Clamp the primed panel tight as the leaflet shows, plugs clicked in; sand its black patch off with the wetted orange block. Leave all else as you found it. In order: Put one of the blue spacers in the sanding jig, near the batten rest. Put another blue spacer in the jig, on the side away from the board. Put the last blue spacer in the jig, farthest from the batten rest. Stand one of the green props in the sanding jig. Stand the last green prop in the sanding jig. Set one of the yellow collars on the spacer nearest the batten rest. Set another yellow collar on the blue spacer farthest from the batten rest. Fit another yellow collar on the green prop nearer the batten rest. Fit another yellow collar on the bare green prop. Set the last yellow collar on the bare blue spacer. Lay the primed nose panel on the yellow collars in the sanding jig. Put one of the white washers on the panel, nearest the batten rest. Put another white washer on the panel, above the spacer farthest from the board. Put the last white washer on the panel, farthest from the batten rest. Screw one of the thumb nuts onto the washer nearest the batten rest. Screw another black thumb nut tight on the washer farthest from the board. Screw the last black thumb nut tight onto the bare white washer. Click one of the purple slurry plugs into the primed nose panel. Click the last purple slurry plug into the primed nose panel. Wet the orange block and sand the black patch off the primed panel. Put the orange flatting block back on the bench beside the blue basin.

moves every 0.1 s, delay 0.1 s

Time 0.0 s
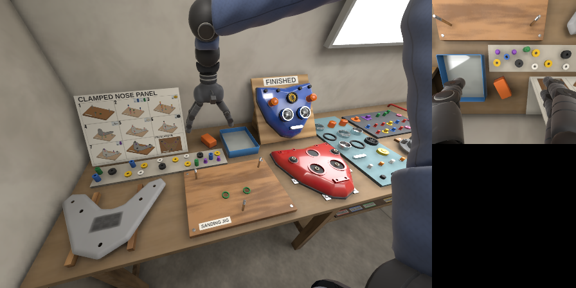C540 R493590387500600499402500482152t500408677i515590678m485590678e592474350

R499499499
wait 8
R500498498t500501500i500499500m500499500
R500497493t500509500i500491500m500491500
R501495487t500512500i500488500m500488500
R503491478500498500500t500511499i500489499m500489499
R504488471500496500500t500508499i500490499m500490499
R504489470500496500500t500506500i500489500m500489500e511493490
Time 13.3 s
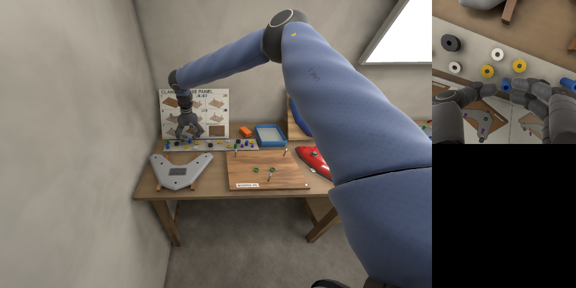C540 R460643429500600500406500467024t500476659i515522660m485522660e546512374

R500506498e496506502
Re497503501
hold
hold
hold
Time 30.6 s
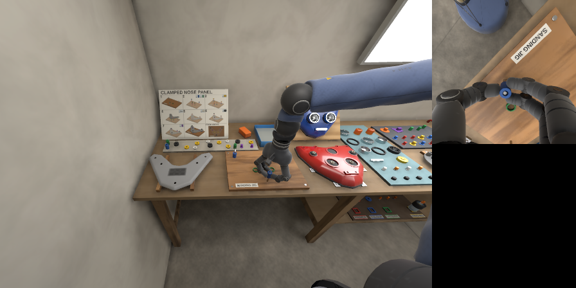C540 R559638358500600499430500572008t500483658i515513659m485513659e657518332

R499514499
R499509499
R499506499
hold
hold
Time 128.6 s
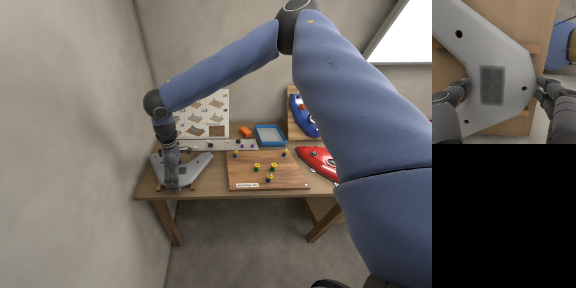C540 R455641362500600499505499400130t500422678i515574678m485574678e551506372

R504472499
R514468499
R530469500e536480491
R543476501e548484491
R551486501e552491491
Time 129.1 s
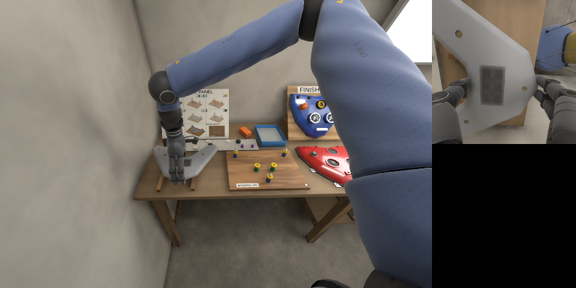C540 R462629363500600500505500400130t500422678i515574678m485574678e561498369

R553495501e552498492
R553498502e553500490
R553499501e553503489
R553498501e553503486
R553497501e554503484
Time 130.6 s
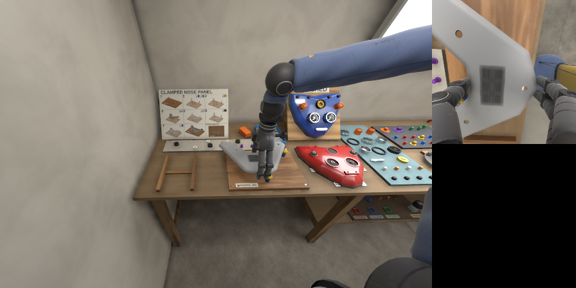C540 R548625368499600499504499400129t500422678i515574678m485574678e644504338

R523506500e519510486
R514507500e513509492
R507507500e507508497
R502504499e504505499
R500501499t500523502i500482502m500482502e504504499
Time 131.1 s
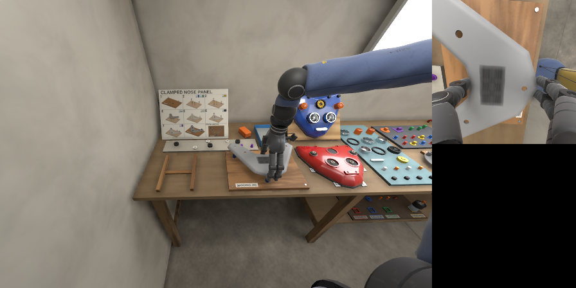C540 R558629368500600499504499400129t500422678i515574678m485574678e653508332

Re503502499
hold
R499498499501500500500
hold
hold
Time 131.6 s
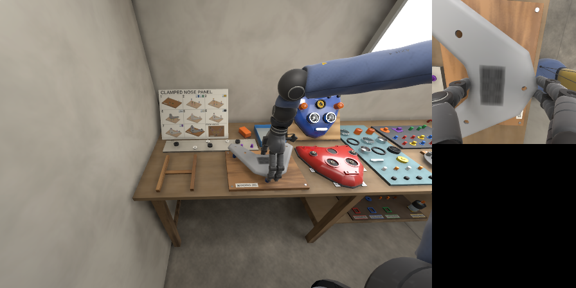C540 R558630368500600500504500400130t500422677i515574678m485574678e653509332

R499499499
R499502499
R499504499
R499504499
R499503498
R499503498
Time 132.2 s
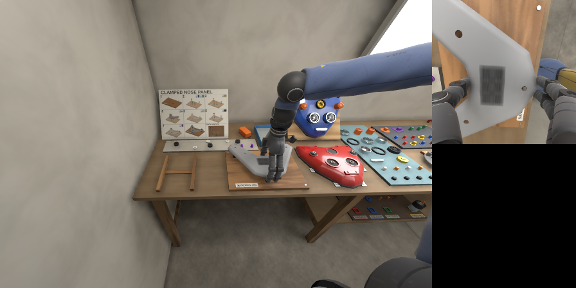C540 R558632369500600499504499400130t500422677i515574678m485574678e653510333

R499504499
R499504499
R499504499
R499504499
R499504499
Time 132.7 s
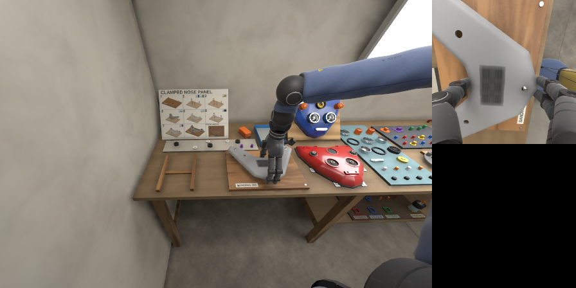C540 R558634368500600500504500400130t500422677i515574678m485574678e653512334

R499504499
R499504499
R500502499
R499498499
hold
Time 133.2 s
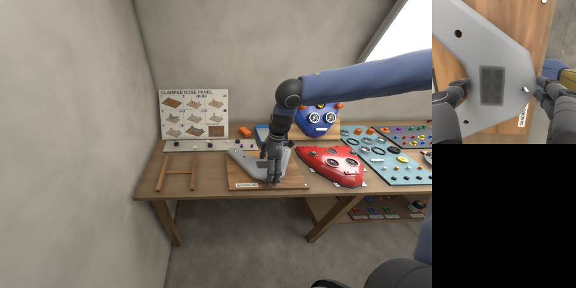C540 R558637369500600500504500400130t500422677i515574678m485574678e653513335

hold
hold
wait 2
R500498499t500512502i500490502m500490502
Rt500501500i500499500m500499500
R499497499t500499500i500501500m500501500
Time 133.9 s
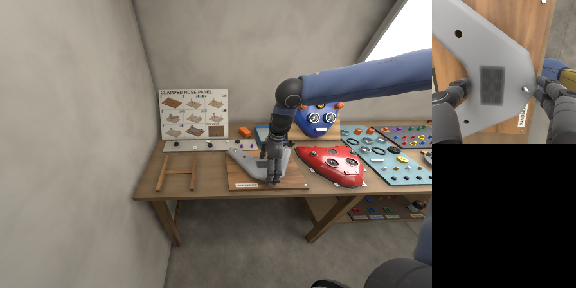C540 R558637369500600500504500400130t500422677i515574678m485574678e653513334

R499496499t500498500i500503500m500503500
R499494499t500497500i500504500m500504500
R499491498t500494500i500507500m500507500
R499486498t500490500i500512500m500512500
R499481499i500510500m500511500
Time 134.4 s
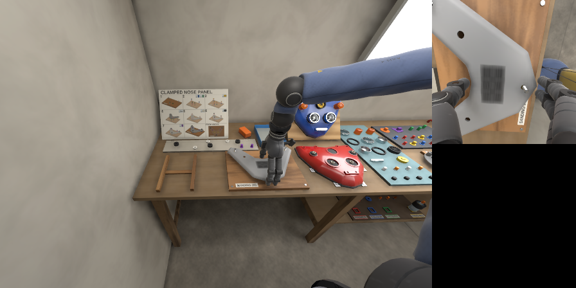C540 R558635368500600500504500400141t500416677i515580678m485580678e653512334

R499476499t500495500i500506500m500506500
R499475499e502490492
R499483499
R499493498
R499498499
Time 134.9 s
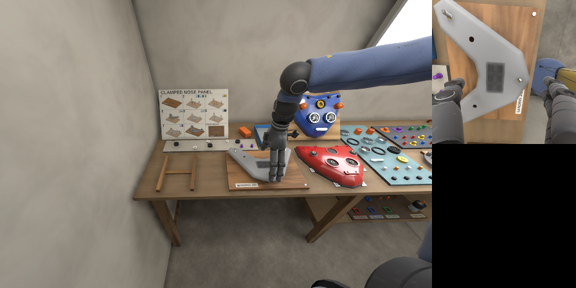C540 R558624369500600500504500400152t500407677i515591678m485591678e654507331

hold
hold
hold
R498499500t500501500i500499500m500499500
R495499505t500510500i500491500m500490500
R491499512500501500500t500512500i500488500m500488500
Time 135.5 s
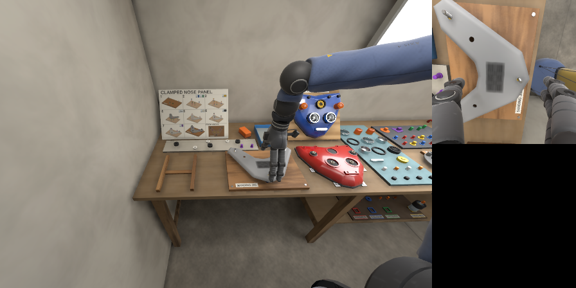C540 R558624369500600500504500400152t500408677i515590678m485590678e654507331

R484499522500503500500t500510500i500489500m500489500
R479500531500506500500t500508499i500489499m500489499e476494521
R474500540500509500500t500507500i500489500m500489500
R470499544500512500500t500506500i500489500m500489500
R469500545501515500500t500506500i500488500m500488500
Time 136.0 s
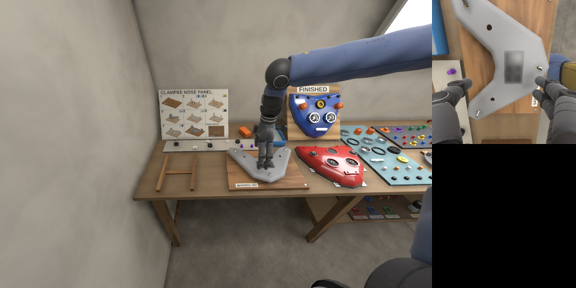C540 R549625383500600499495499400124t500424677i515571678m485571678e642504341

R469500546501517500500t500507499i500488500m500488500e463501528
R469499546501518500500t500508499i500488500m500488500e462501526
R469499546501518500500t500508500i500488500m500488500e461504526
R469500546501517500500t500509500i500488498m500488497e461506525
R470501546502516500500t500510500i500488492m500488491e461508524
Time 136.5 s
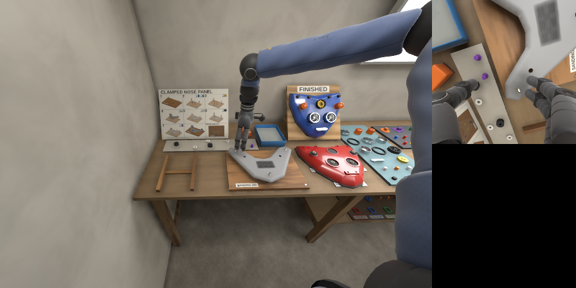C540 R532625408500600498465498406095t500435677i515553678m485553678e620504355

R471503543502514500500t500510500i500488486m500487485e462510522
R475507537501511500500t500509500i500488485m500488486e464512520
R481512529501508500500t500511494i500489490m500489491
R487516520502506500500t500512489i500490495m500490496
R493515509t500512486m500494499
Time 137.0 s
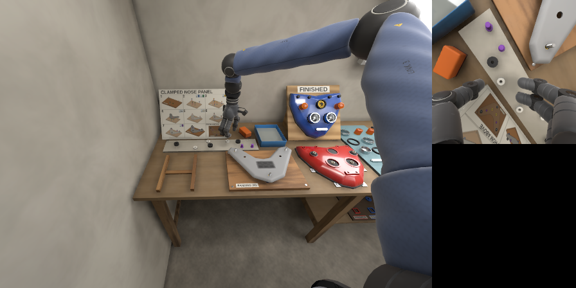C540 R518629429501600498444499417059t500451675i515533661m485532661e600509366

R497510503t500512488i500495500m500495500
R499504499t500510492i500497500
Rt500507497
Rt500505499
R500499499t500505500
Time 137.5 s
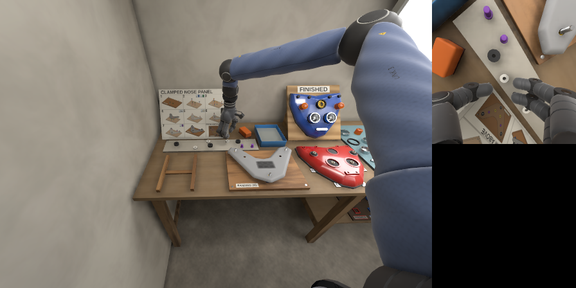C540 R516635432500600499442500418033t500469658i515525660m485524660e597512368

Rt500505500m500499500
Rt500506499i500498499m500497499
R499498499t500500499i500499500m500499500
Rt500499500m500501500
R499499499t500498501
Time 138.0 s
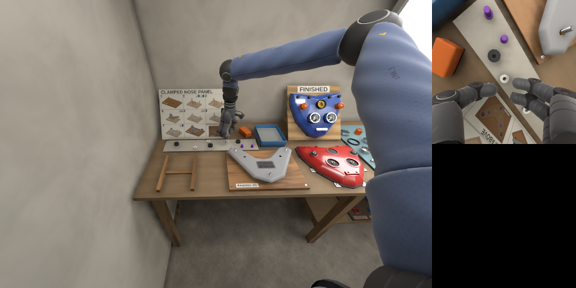C540 R516635432500600500442500418025t500476658i515524660m485523660e598512368

R499503499
R500509499
R500516499
R500521499
R499521498e497513505
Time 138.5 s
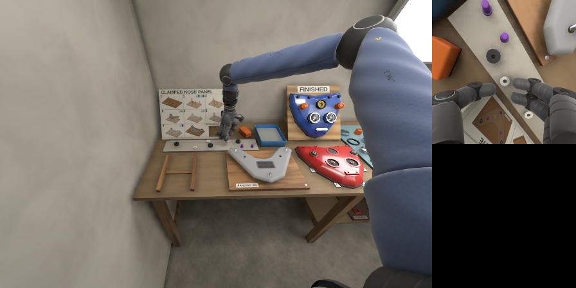C540 R516640432500600499442500418027t500475659i515524660m485524660e597515369

R499516498
R499510498
R499506499
hold
hold
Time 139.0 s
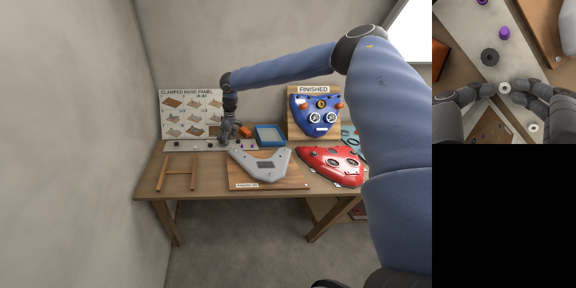C540 R516648432500600499442500418027t500475659i515524660m485524660e597519371

hold
Rt500506500i500495500m500495500
hold
Ri500495500m500495500
Rt500503500i500495500m500495500
Rt500502500i500495500m500495500
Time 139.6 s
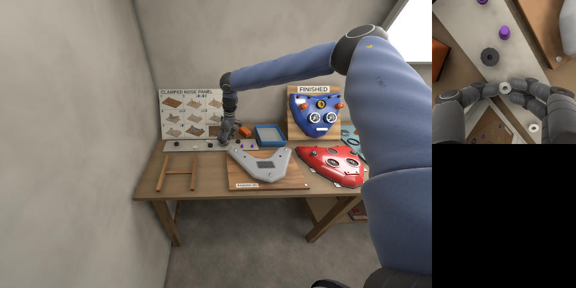C540 R516648432500600500442500418016t500480659i515519660m485519660e597519371

Rt500503500i500495500m500495500
Rt500498500i500495500m500500499
Ri500495500m500501500
Ri500494499
Rt500503499i500499499m500498500
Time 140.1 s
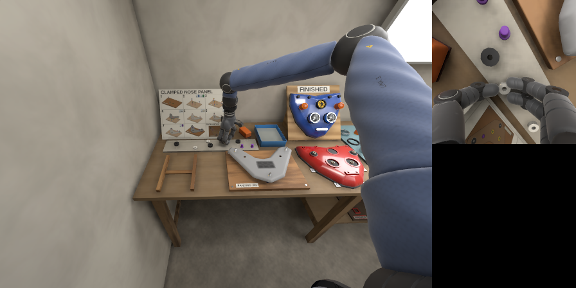C540 R516648432500600500442500418013t500479659i515512661m485517660e597519371

Rt500506497i500500498m500496498
Rt500504499i500501499m500497499
R499498499t500503499i500499499m500496499
R499496499t500503499i500497499m500496498
R499492499m500495498
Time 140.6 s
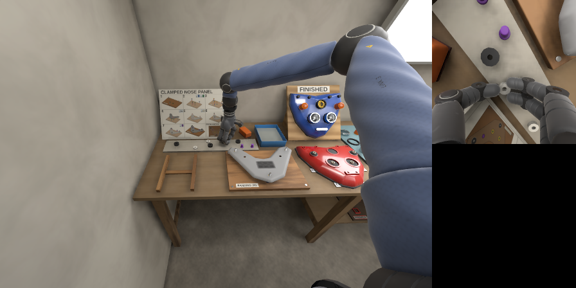C540 R516647432500600500442500418011t500481658i515513660m485516661e597519371

R499488498
R501484493500502500500i500497498m500496498
R503480483500504500500t500504498
R506477472500510500500e519490490
R508475461500518500500e525490487
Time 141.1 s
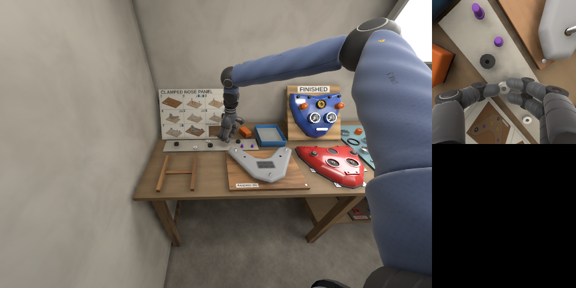C540 R517641429500600500440500420010t500481659i515513660m485515660e600516368

R509476457499524500500e529494486
R508478457499526500500t500505497m500495497e527497487
R507483461499524500500t500506497i500496498e522498489
R506486466499520499500
R505491472499515500500
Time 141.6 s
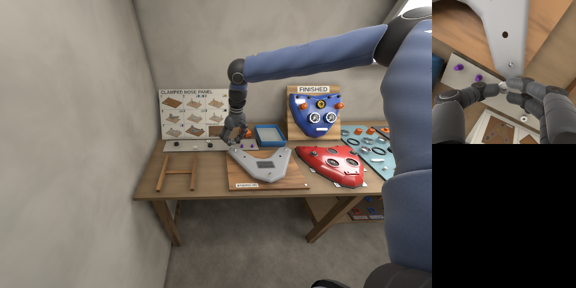C540 R522629407500600501411500453010t500481659i515513660m485515660e615511361

R504497476498510500500e510499494
R503502483498505500500e503493495
R500503491499502500500t500505498i500497499e498492498
R499503496t500504498i500498499m500496498e498495499
Re499499500
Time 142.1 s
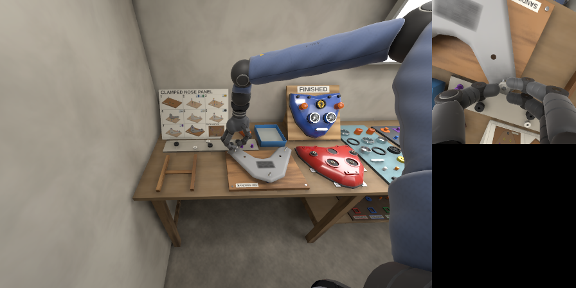C540 R524629398500600499406500466010t500481659i515513660m485515660e619508358

hold
hold
hold
hold
R499500498
R500501498
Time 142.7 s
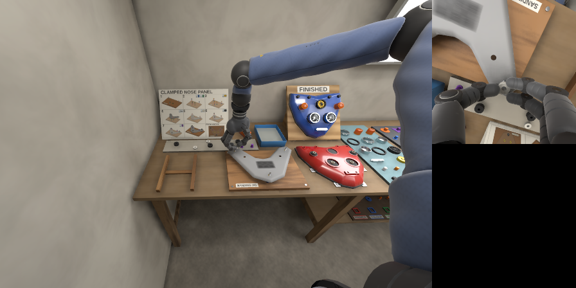C540 R524630398500600499406499465010t500481659i515513660m485515660e618507358

R500503498
R499504498
R499505498
R499504499
R499504499
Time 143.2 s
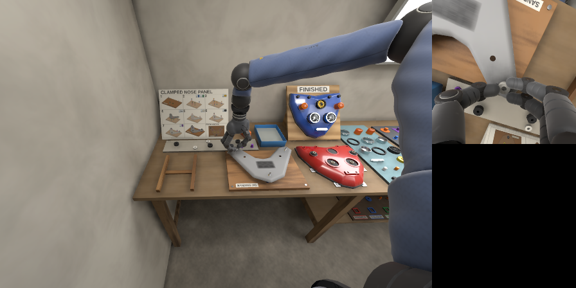C540 R524632397500600499406499465010t500481659i515513660m485515660e619509358

R499504499
R500505499
R500505499
R499503499
R499501499
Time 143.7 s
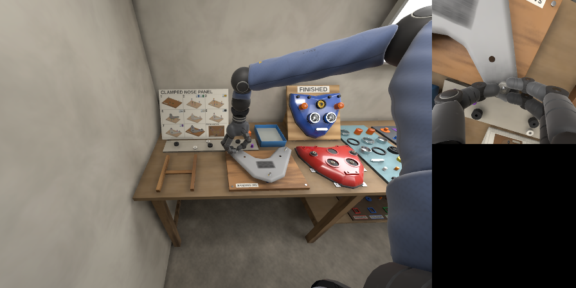C540 R525635397500600499406499465010t500481659i515513660m485515660e618511359

Ri500496498m500496497
Rt500505498m500495497
Ri500495498
Rt500504498i500496498m500496498
Rt500501500i500499500m500499500
R499499499t500499500i500501500m500501500
R499498499t500497500i500502500m500503500
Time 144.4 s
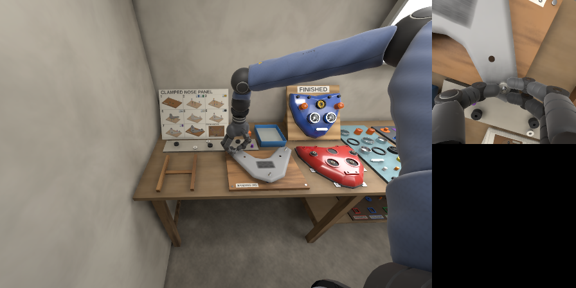C540 R524636398500600499406499465011t500482658i515514661m485516660e618511359

R499497499t500496500i500504500m500504500
R499494498t500493500i500509500m500508500
R498492500t500495500m500506500
R493489505
R486488511
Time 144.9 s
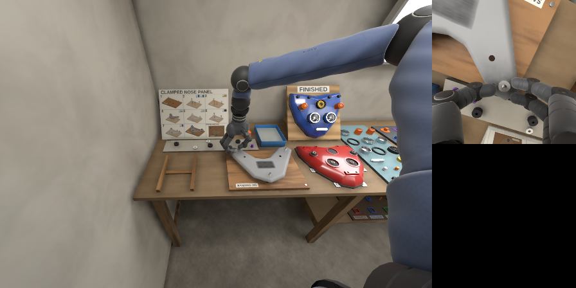C540 R524634398500600499406499465026t500475658i515523661m485523660e618510359

R476491520t500500501e473497512
R468496528e463498516
R463500532
R462502533
R463502533
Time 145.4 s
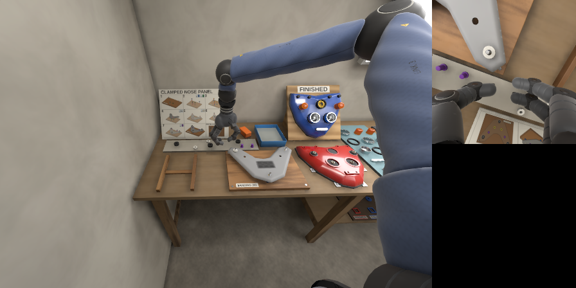C540 R509631412500600498406499465027t500474659i515524661m485524660e603508365

R464501532e456505515
R467502529
R470502525
R476502520
R482501515
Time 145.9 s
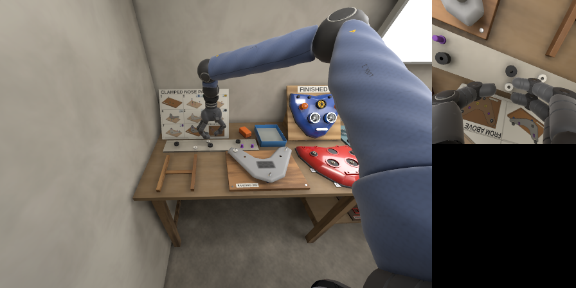C540 R491633427500600498406499465027t500474659i515524661m485524660e581511372

R488502510
R492501506
R496500502
hold
hold
